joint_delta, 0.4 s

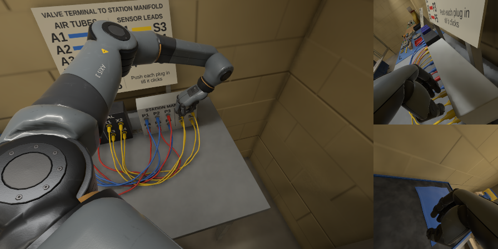R joints 101 128 -94 130 -108 103 -76, 348 -452 316, -1 1 -100, 3 -100 -1, 23, tips 17 27 123, 25 66 124, 6 66 125, -13 40 67. L joints 83 58 -102 64 -86 100 -14, 553 351 140, 8 8 -99, 81 -59 2, 22, tips 17 -27 123, 25 -66 125, 6 -66 124, -13 -40 67. Torso joints 756. Base. Head 35 48. Camera 115 45 649, 55 38 -74, 57 -82 0

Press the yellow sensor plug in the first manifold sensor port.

R500500500500500500500499t500500500i500500500m500501500r500500500 L479512494506492477489499t500500500i500500500m500499500r500499500 B500500500 E500500
